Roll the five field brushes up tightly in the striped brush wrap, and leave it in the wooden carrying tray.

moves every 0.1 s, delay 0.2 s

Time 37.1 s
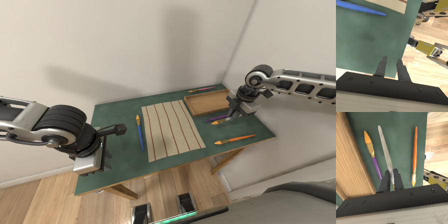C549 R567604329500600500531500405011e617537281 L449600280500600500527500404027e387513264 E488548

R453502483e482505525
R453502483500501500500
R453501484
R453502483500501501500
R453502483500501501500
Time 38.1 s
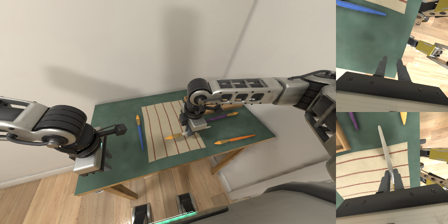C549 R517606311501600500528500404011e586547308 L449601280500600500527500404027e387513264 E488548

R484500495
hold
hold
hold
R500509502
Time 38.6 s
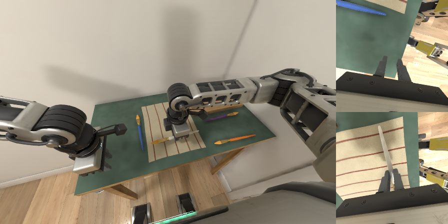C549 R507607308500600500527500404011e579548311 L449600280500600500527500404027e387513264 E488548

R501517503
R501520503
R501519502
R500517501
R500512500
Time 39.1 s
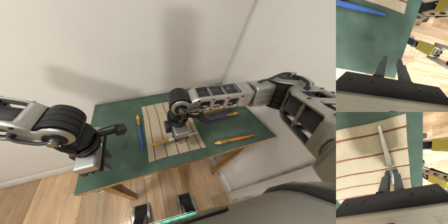C549 R507615309501600500527500404011e579551310 L449600280500600500527500404027e387513264 E488548

R500506500
hold
R500501500
hold
R500500500500500500517
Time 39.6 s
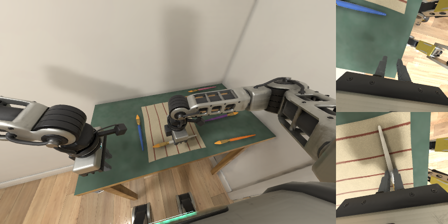C549 R507618309500600500527500404011e578553310 L449600280500600500527500404027e387513264 E488548

hold
hold
hold
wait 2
R500497500
R500482500
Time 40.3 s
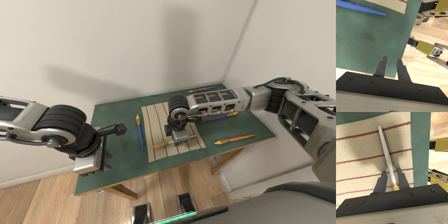C549 R507618309500600500527500404028e578553310 L449600280500600500527500404027e387513264 E488548

R503467501
R514464508
R528469516
R539482523
R544494527499499500500
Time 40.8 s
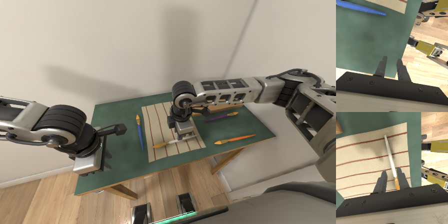C549 R516602314500600501527501404028e585545309 L449600280500600500527500404027e387513264 E488548

R546500528
R547500528500499500500
R547500527
R547500528
R547500528500499499500
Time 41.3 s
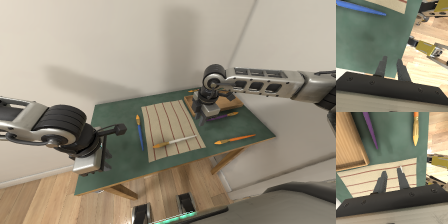C549 R538602327500600500529500404028e604541297 L449600280500600500527500404027e387513264 E488548

R546500527
R544500526501499500500
R541500524e509493490
R535500520500499500500
R528500517
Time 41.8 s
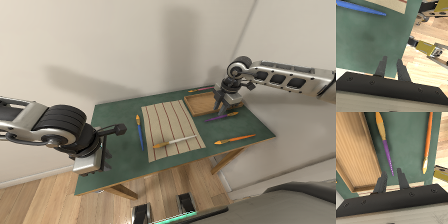C549 R563602342500600500530500405028e611538289 L449600280500600500527500404027e387513264 E488548

R516501510
R505500503
hold
hold
R500514499500501499500
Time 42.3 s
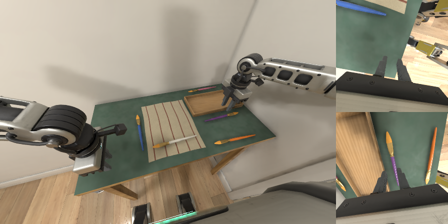C549 R571602346500600500531500405028e612537288 L449600280500600500527500404027e387513264 E488548

R501528497500502500500
R501532497
R501527498501501500500
R499521499
R500516500
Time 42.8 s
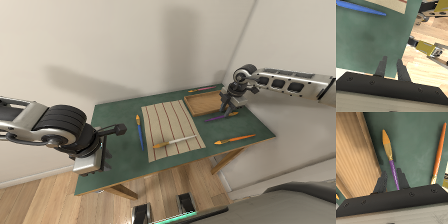C549 R571614345500600500529500404028e611541288 L449600280500600500527500404027e387513264 E488548

R500509500
hold
hold
R500500500500500500472
hold
hold
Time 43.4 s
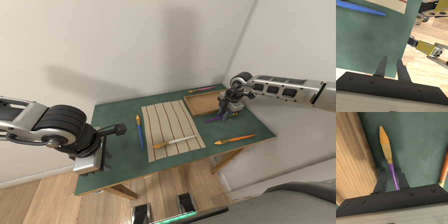C549 R571618345500600500529500404028e611542289 L449600280500600500527500404027e387513264 E488548

hold
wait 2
R500497500
R500484500
R497470499
R485467495
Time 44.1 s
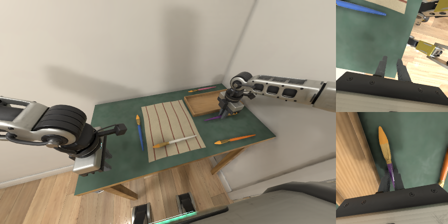C549 R571616345500600500529500404012e611542288 L449600280500600500527500404027e387513264 E488548

R472472490
R461484486
R455494484499501500500
R453500483e483502519
R452501483
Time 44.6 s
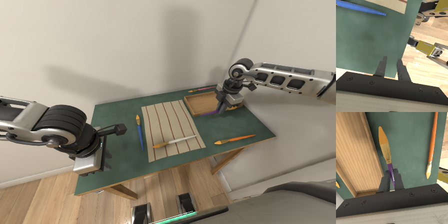C549 R557604340500600501528500404012e608540292 L449600280500600500527500404027e387513264 E488548

R452500483
R453500483
R453500483
R453500484
R453500483
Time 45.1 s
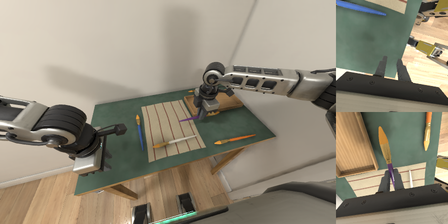C549 R529604330500600500528500404012e595543303 L449600280500600500527500404027e387513264 E488548

R454501483500501500500
R458507485
R465515488
R479523492
R492526497e492510500
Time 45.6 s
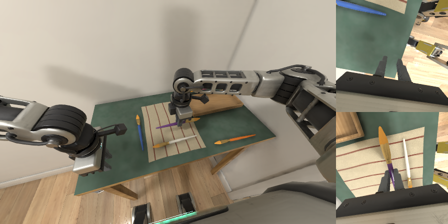C549 R505607322501600500527500404012e576548312 L449600280500600500527500404027e387513264 E488548

R499524500e498506499
R500518500e499507498
R500509500
R500503500
hold
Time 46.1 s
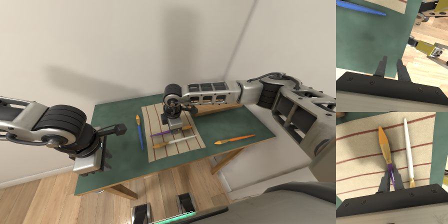C549 R503618321500600500527500404012e574552312 L449601280500600500527500404027e387513264 E488548

hold
R500499500500500500517
hold
R500500500
hold
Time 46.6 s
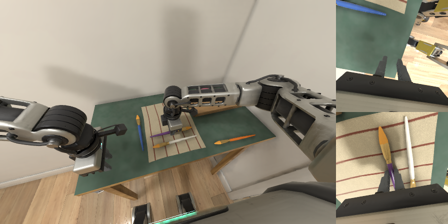C549 R503618321500600500527500404029e574552312 L449601280500600500527500404027e387513264 E488548

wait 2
R500497500
R500482500
R503467500
R515464498
R530469496498501500500
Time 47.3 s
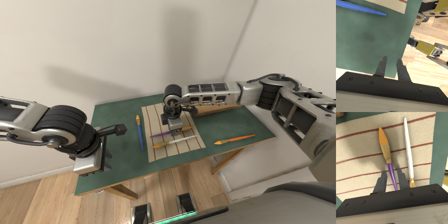C549 R503613321500600500527500404029e575549312 L449601280500600500527500404027e387513264 E488548

R543481495497501499500
R551494494497500499500
R553499494497500499500
R553500494497501499500
R553501494497501499500
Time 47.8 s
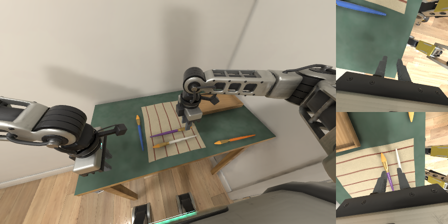C549 R524602319501600497526497404029e596543303 L449601280500600500527500404027e387513264 E488548

R554501494496501499500
R554500494496501499500
R553500494497501499500
R550500495498500499500
R546500495497500499500
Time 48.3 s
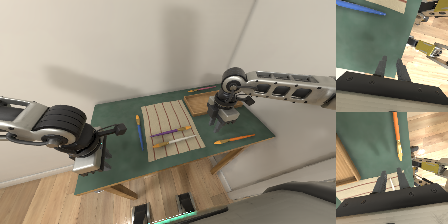C549 R553602315502600491524490403029e616538282 L449601280500600500527500404027e387513264 E488548

R540500496497501498500
R532500497
R518500498
hold
hold
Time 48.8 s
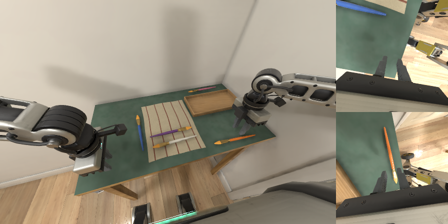C549 R575602313503599487523487404029e623534269 L449601280500600500527500404027e387513264 E488548

hold
R502514498505501501500
R504528497510503502500
R504531498509503503500
R503527499506501502500
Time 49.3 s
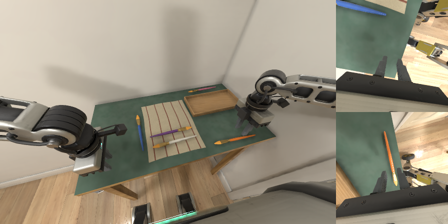C549 R576606312503600492522491403029e624534266 L449601280500600500527500404027e387513264 E488548

R501521500504501501500
R500516500
R500509500500500500500
hold
hold
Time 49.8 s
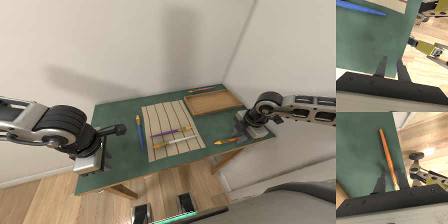C549 R577619312500600500520500402029e624535266 L449601280500600500527500404027e387513264 E488548

hold
R500500500500500500472
hold
hold
hold
